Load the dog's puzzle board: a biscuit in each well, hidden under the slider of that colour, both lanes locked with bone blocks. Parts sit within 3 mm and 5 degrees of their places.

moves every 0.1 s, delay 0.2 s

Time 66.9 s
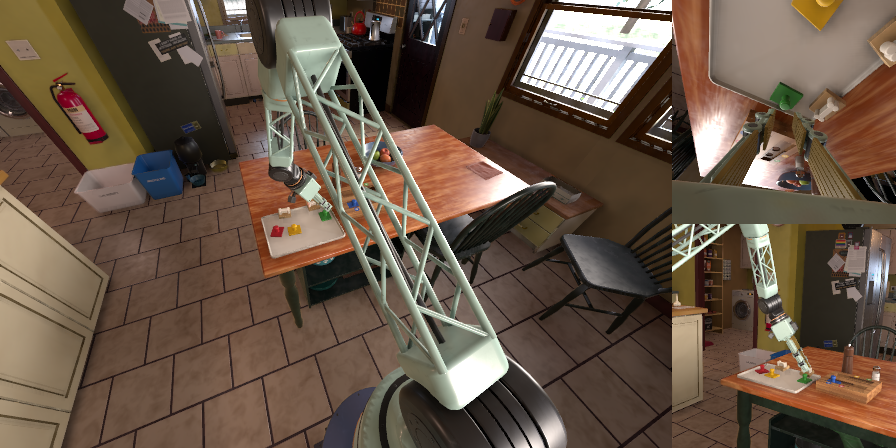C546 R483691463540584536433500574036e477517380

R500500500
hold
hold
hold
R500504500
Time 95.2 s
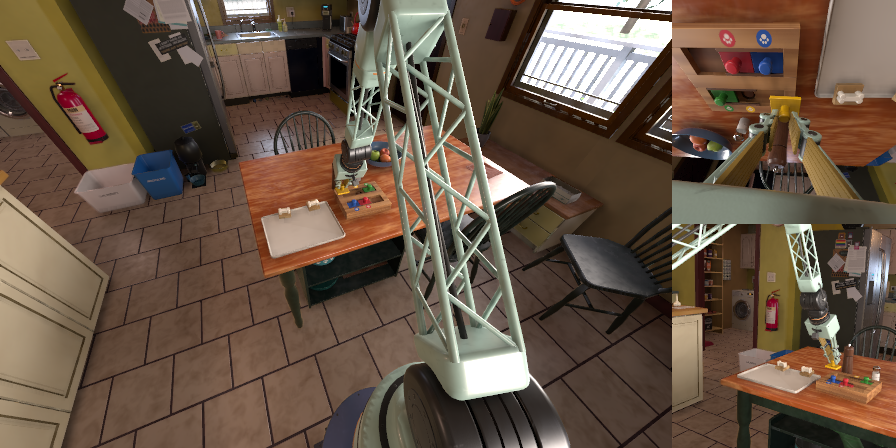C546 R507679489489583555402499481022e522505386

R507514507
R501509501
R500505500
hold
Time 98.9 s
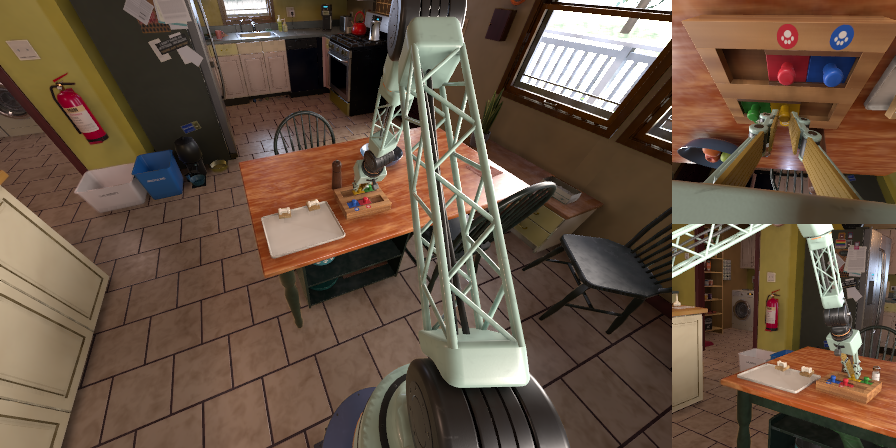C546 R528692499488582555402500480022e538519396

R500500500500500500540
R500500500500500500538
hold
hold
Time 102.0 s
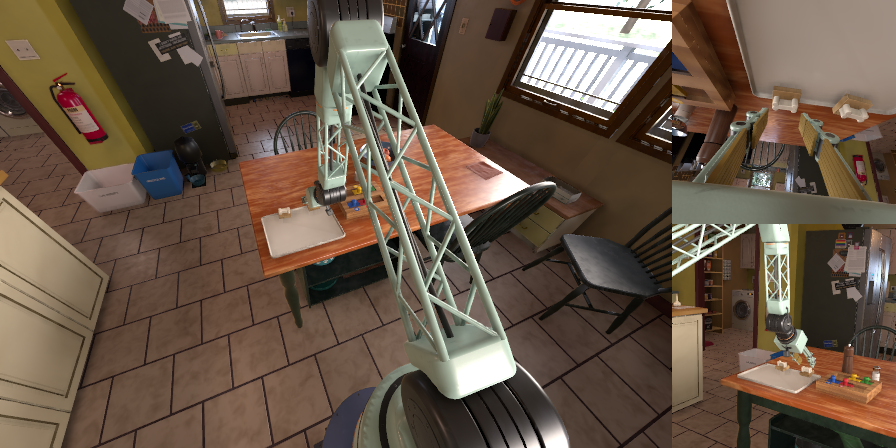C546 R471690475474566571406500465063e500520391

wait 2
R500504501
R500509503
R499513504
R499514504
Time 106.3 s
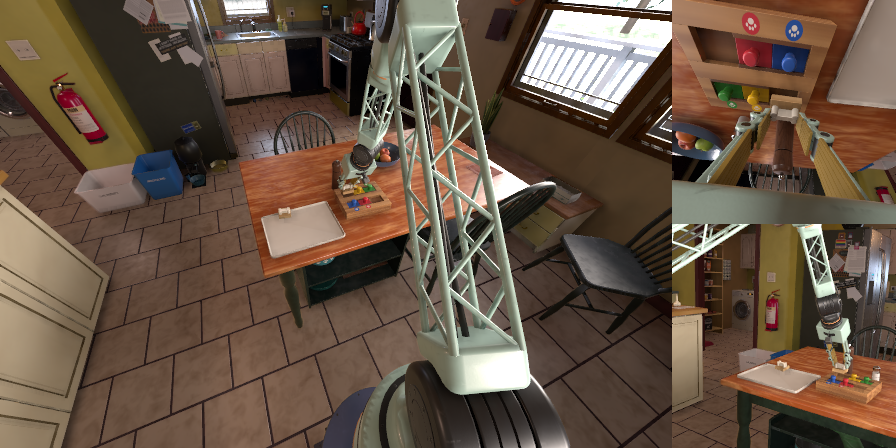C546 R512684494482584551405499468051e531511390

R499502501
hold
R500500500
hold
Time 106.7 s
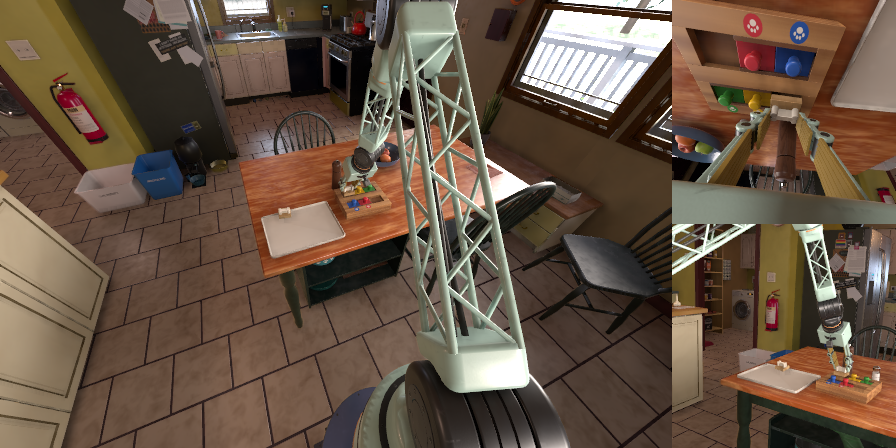C546 R513687495483584552405500469051e531513392

hold
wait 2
R500503500
R499507500
R499510500
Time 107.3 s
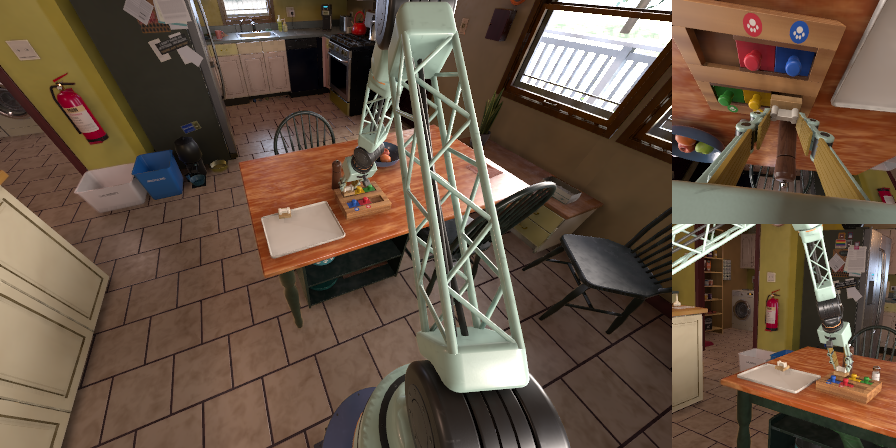C546 R513687495483584552405500469051e531513392

R500510500
R501509500
R500507500
R500504500
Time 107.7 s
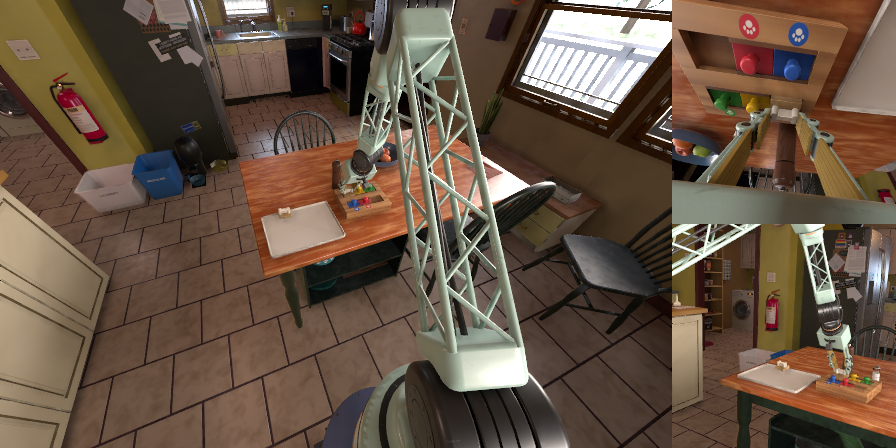C546 R513690495483584552405500469051e531516394

hold
R500501500
hold
hold
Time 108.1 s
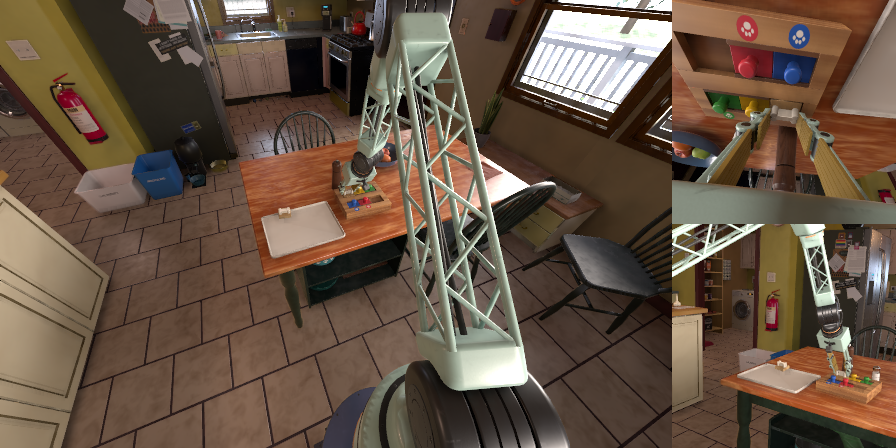C546 R513692495483584552405500469051e531517395

R500501500499500500512
hold
hold
hold
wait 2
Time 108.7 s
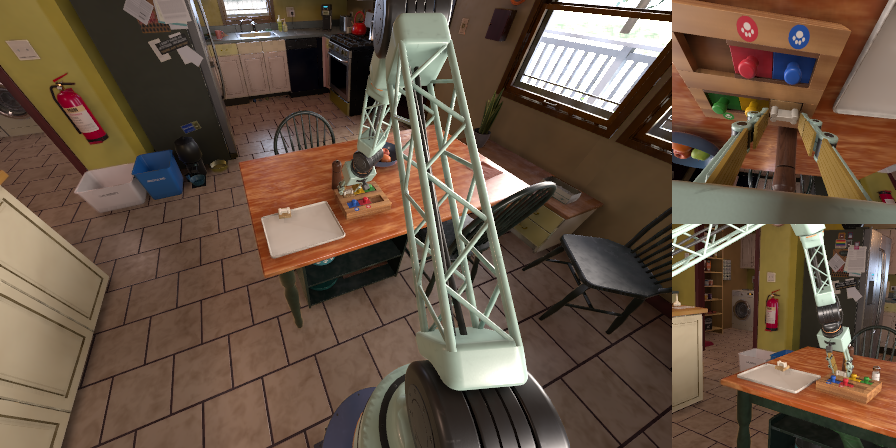C546 R513692495483584551405500469064e531517395

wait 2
R500494500
R499488500
R495482498
R488481495
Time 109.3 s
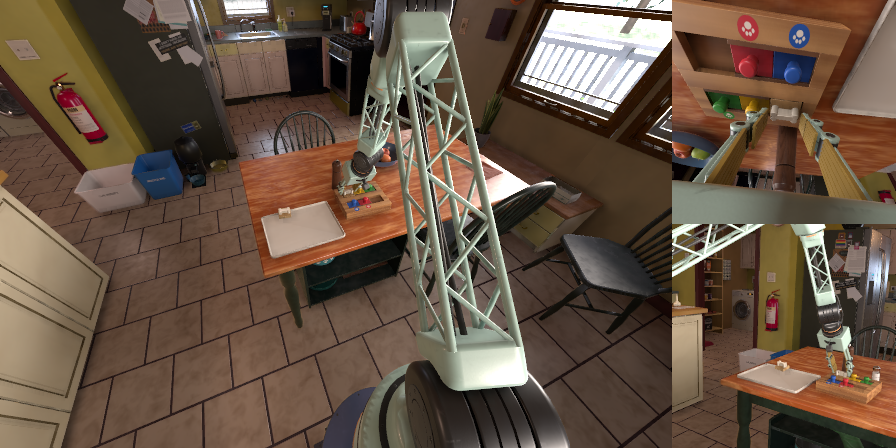C546 R513691495483584551405500469063e531517394

R478485489501501500500
R468490485502501501500
R461495484503501501500
R459498483503502501500
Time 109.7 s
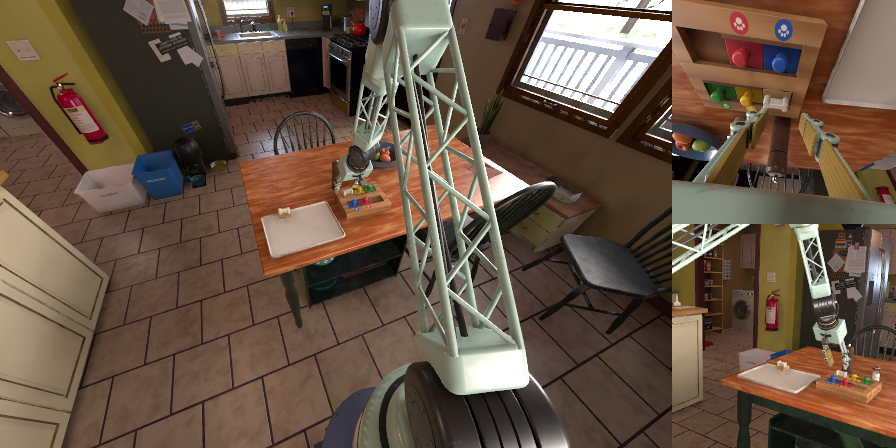C546 R507684492483583552405500470063e528511390

R455500480503502502500
R452500479504502502500
R450500478504502502500
R449500478504502502500
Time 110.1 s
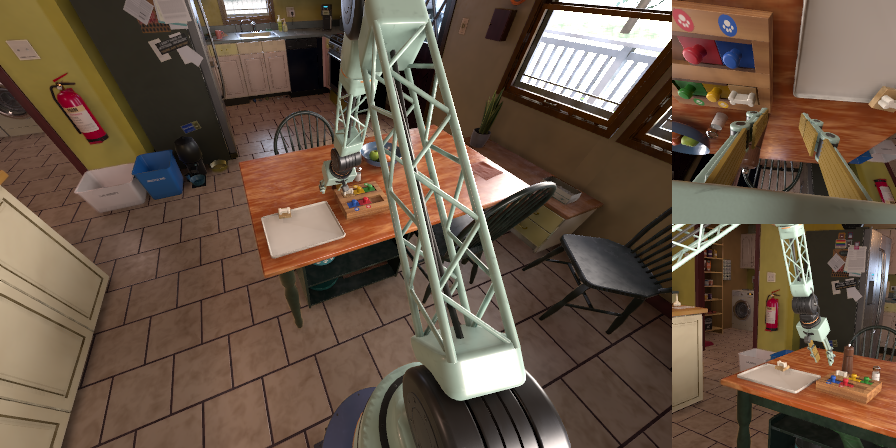C546 R489683484483581557404499472063e515508387

R449500478504502503500
R449500477505502503500
R449500478505501503500
R449501478504501502500
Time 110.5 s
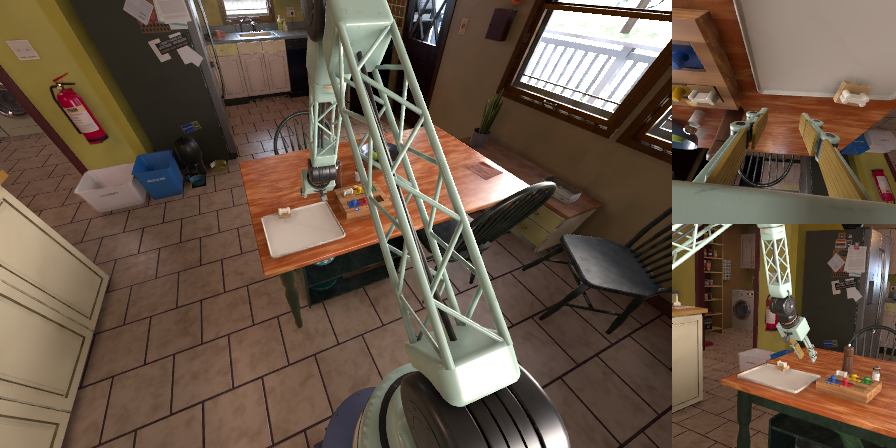C546 R468683475483576562403498475063e499508382

R451502479504502502500
R453505479504502502500
R461511482
R470515487502500501500
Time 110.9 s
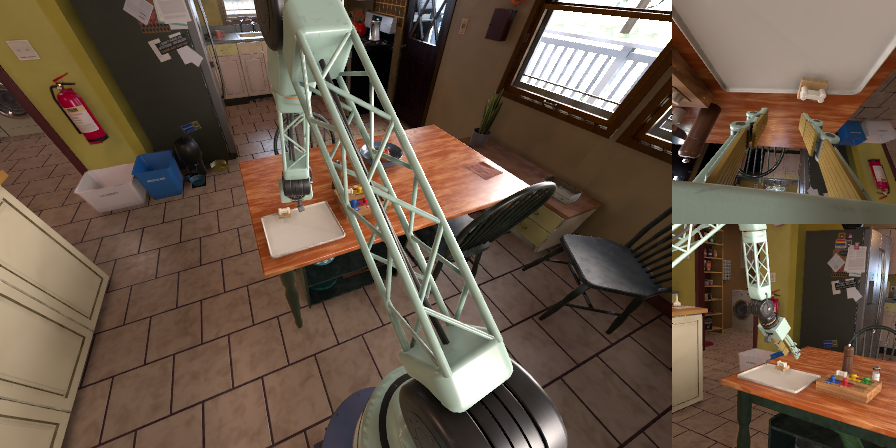C546 R450683468483572567403497478063e481510377

R482516493
R491514496
R498507499
hold
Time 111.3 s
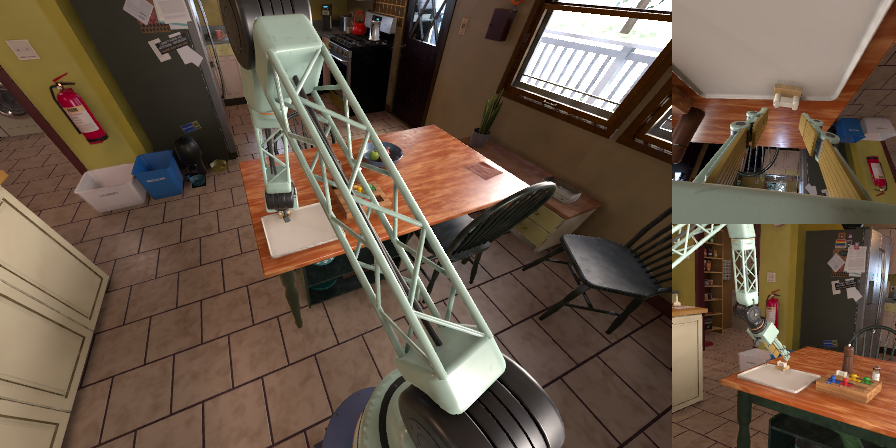C546 R437689462483570570402497479063e469516374

hold
hold
hold
hold
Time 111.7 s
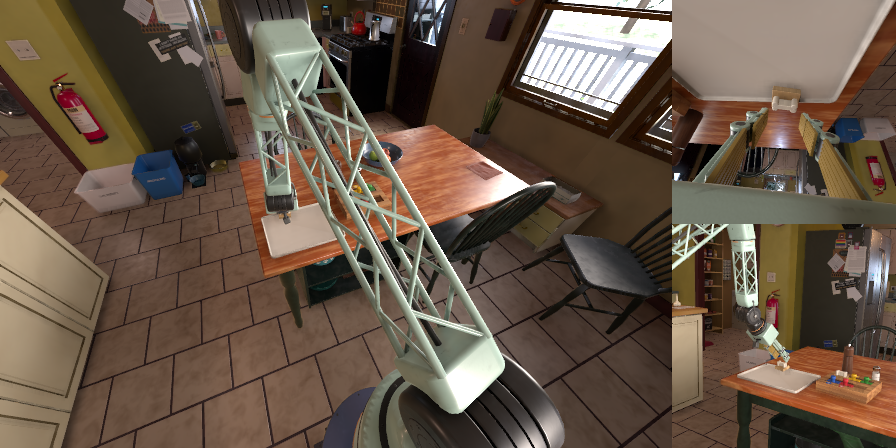C546 R436690462482570570402497479063e468518375

hold
R500504502501500500500
R500509503
R500515504501500500500
R499515504
R499512503
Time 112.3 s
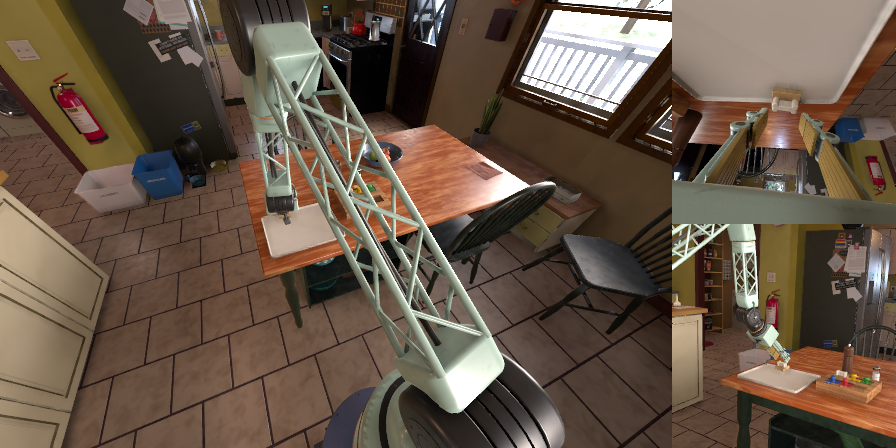C546 R436692462482569570402497479063e468519376

R499509501
R500504500
hold
hold
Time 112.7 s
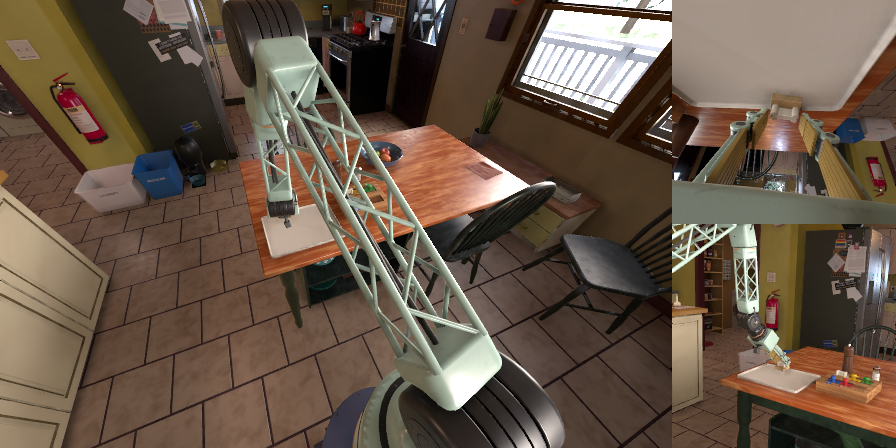C546 R436697463482569570402497479063e466524379

hold
R500500500500500500485
R500500500
hold
hold
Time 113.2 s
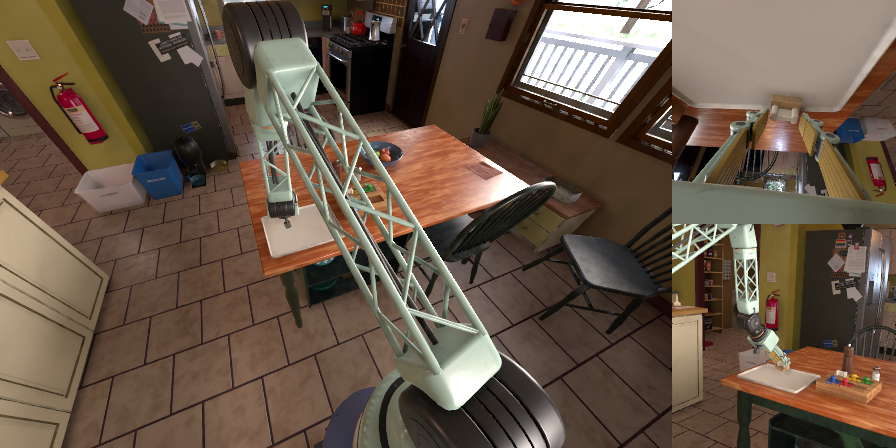C546 R436697464482569570402497479059e466525379

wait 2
R500493500
R501485500
R504472501
R509465502
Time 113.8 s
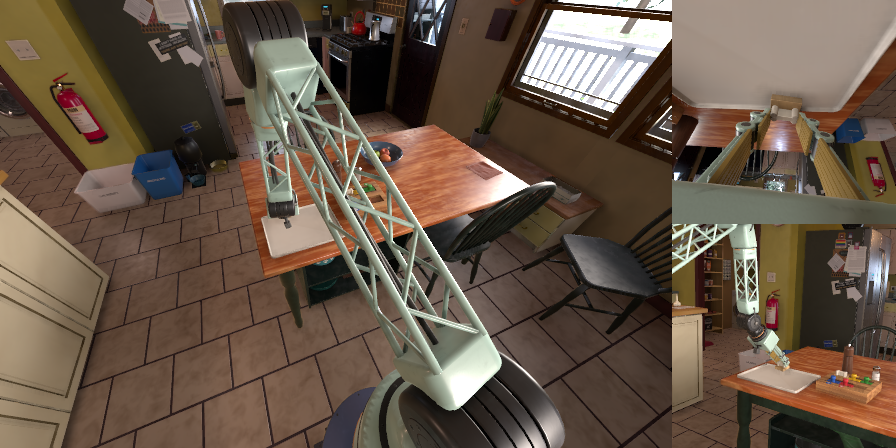C546 R436697463482569570402497479051e466524378

R519463504499500500500
R529470505498499500500
R540482508498499499500
R549490510497498499500
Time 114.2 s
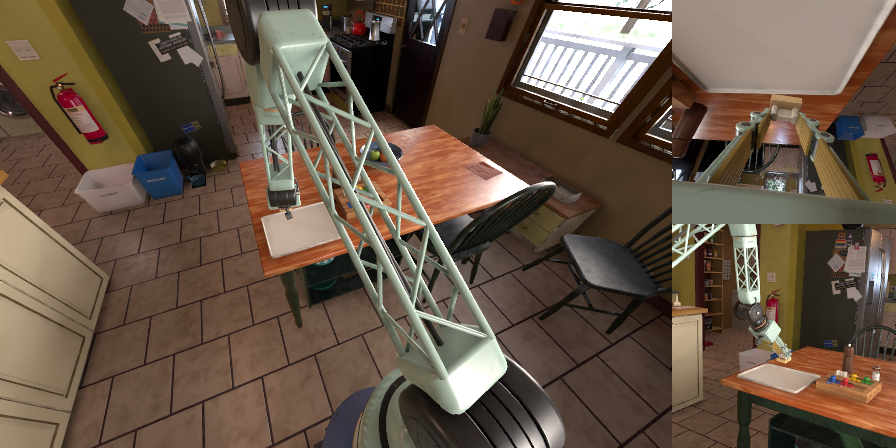C546 R440684464482569570402497479051e472513374

R555496511497498499500
R559498511497498499500
R558500511497499499500
R558501511497499498500
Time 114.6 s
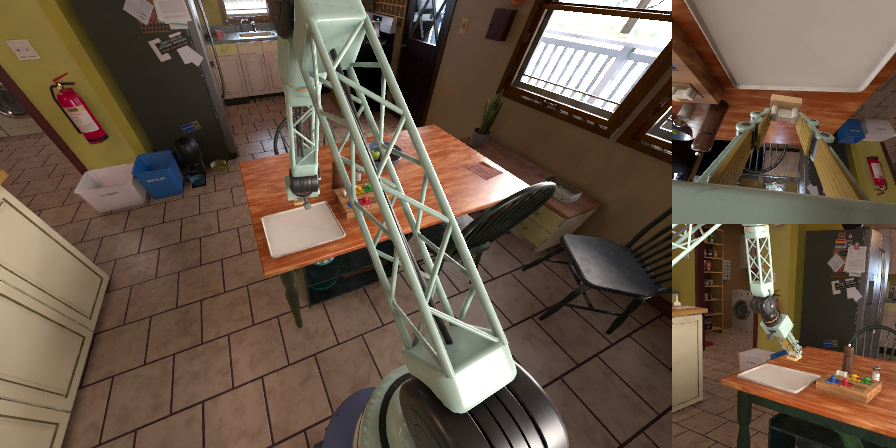C546 R459678468482572567403497476051e489506377

R558500511497499498500
R559499511497499498500
R559499511497499498500
R558500511497499498500
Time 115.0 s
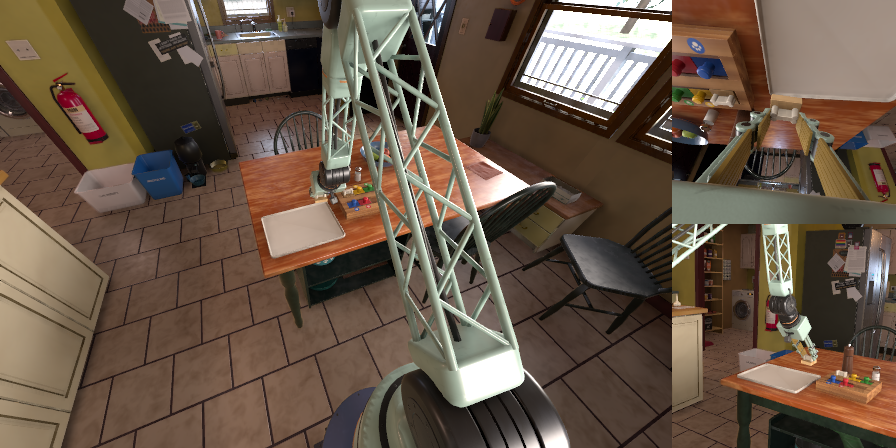C546 R483678472481575564403498474051e508503381

R558500512497499498500
R558500511497499498500
R558500511497499498500
R558500511497499498500
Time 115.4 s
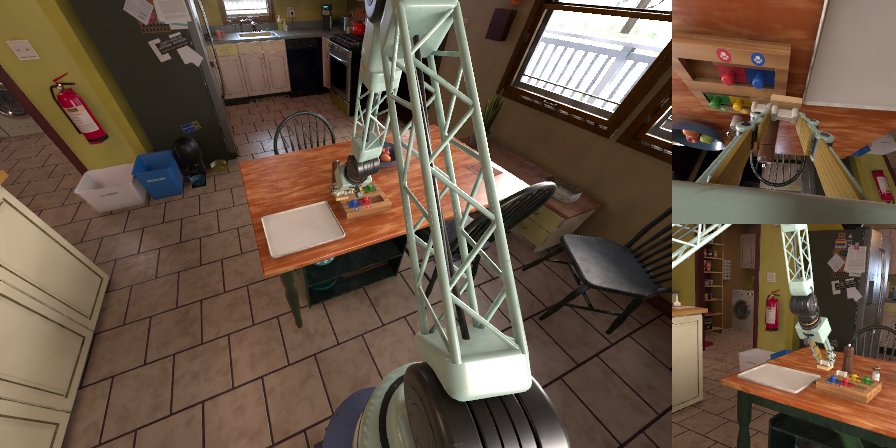C546 R507678476481578560404499472051e527502384

R559502511497499498500
R557503511498499498500
R550510509
R539514508499500499500
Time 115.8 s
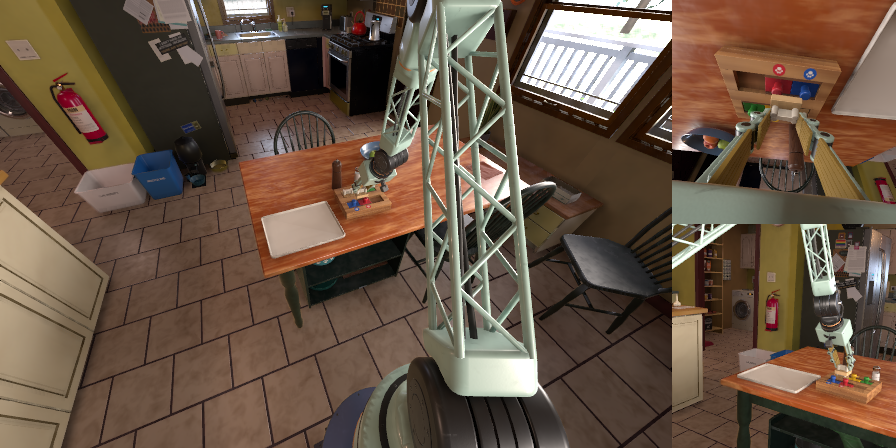C546 R528678480481580557405499470051e545503385

R524516505
R511514503
R502509501
R499504501
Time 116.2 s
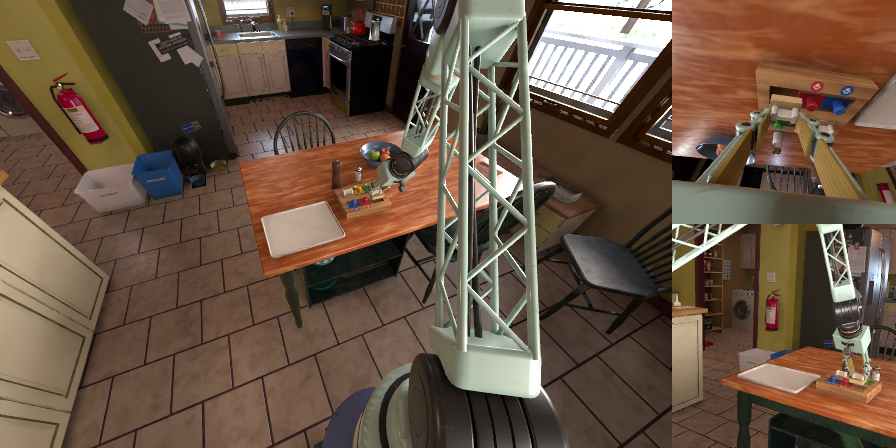C546 R548684483481582554405499468051e557508387

R499502500
hold
hold
hold
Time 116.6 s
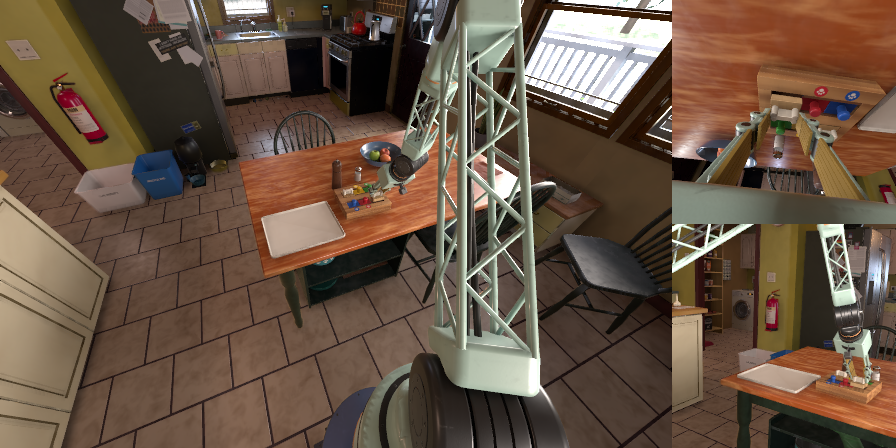C546 R549686484482582554405500469051e557510389

hold
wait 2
R500503500
R500507500
R500510500
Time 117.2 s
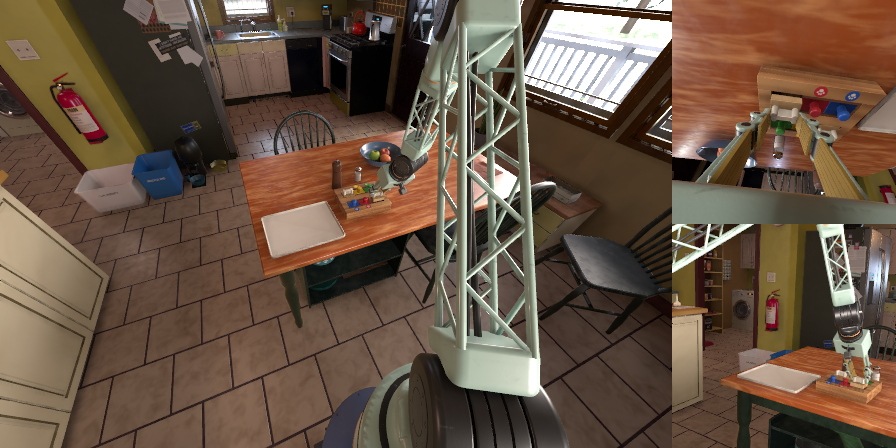C546 R548687484482582555405500469051e557510389

R500509500
R500508500
R500507500
R500505500
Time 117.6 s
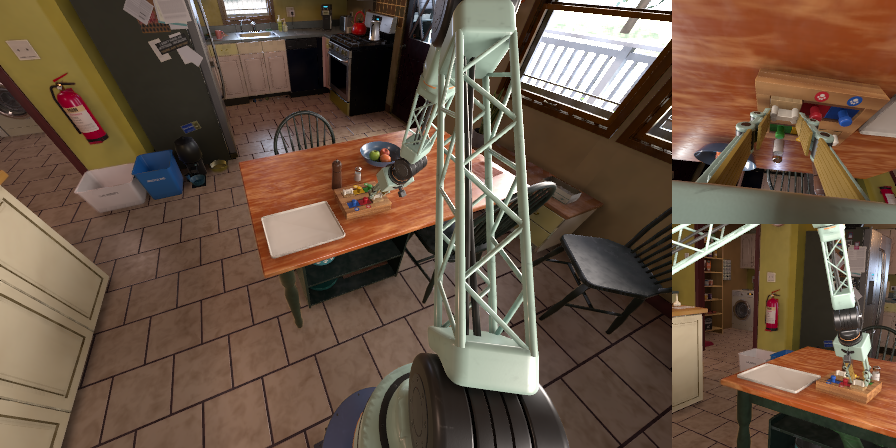C546 R548690483482582555405500469051e557512391

hold
hold
hold
hold
R500501500500500501511
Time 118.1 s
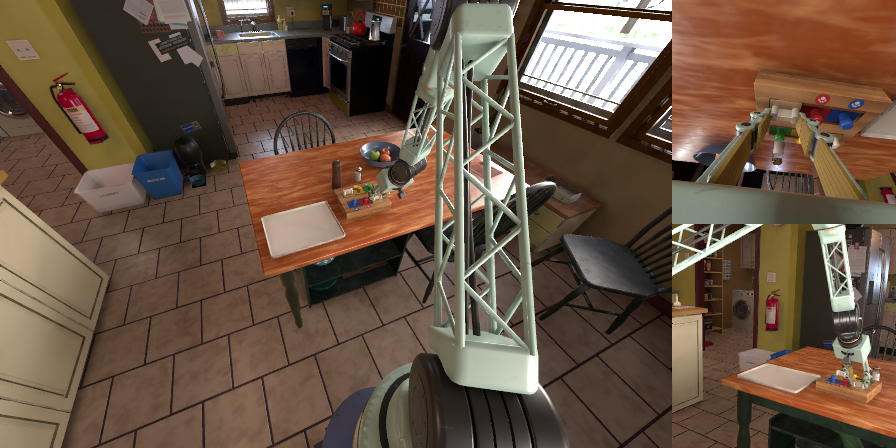C546 R548692484482582555405500469051e557514392

hold
hold
hold
hold
hold
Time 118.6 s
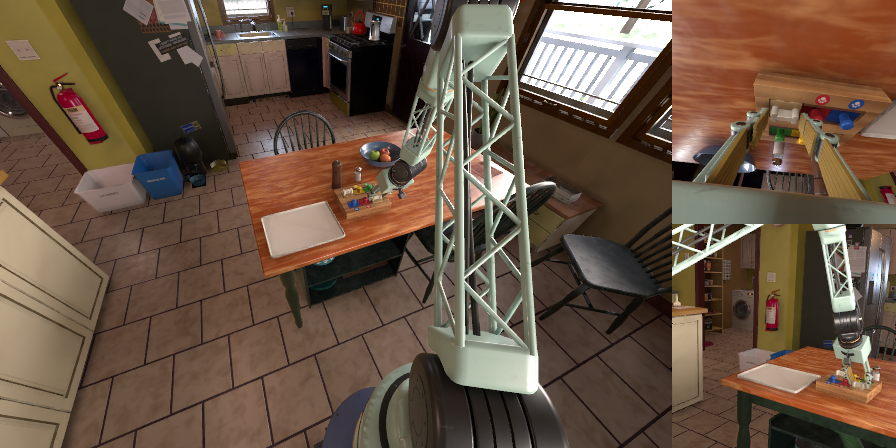C546 R548692483482582555405499469062e558514392

R500494500
R500486500
R501475499
R501468497
R503463491
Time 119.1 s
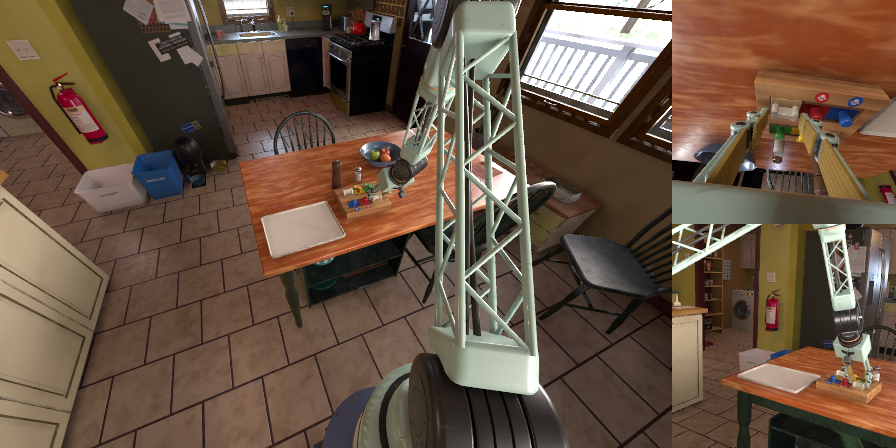C546 R548690483482582555405499469062e558512390

R504462487
R505465485
R505469485
R504478488
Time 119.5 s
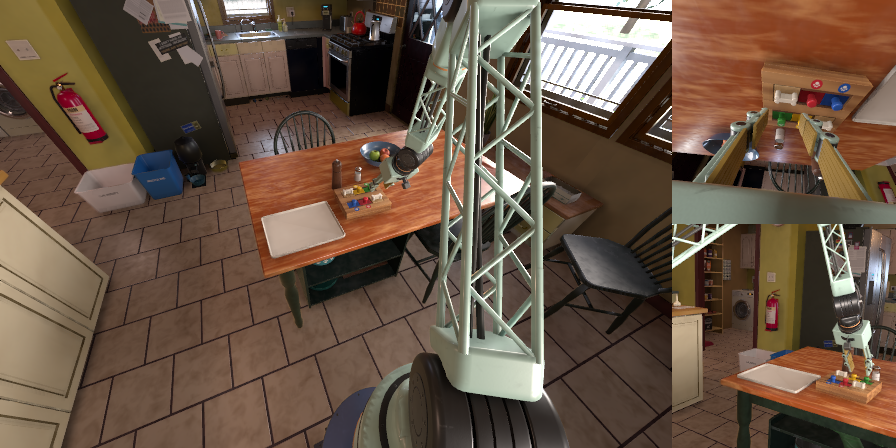C546 R550675480482581555405500469062e557501382

R503486492
R501496497
hold
hold
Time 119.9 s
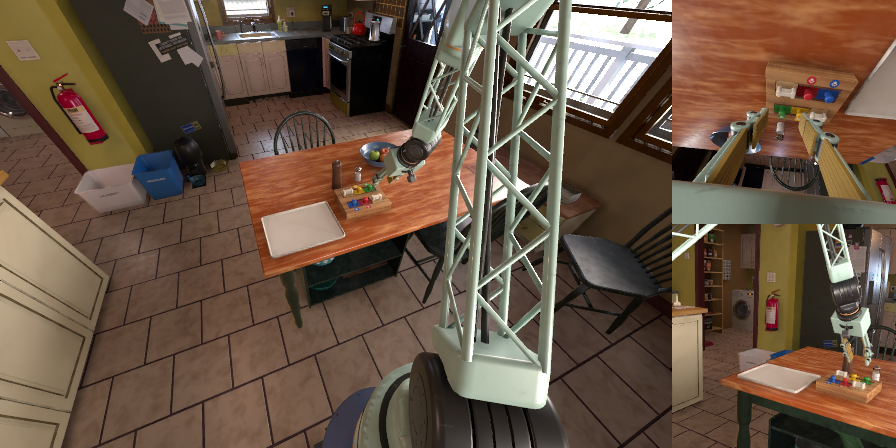C546 R551665476482582555405500469062e558492375

R500500500
hold
hold
hold
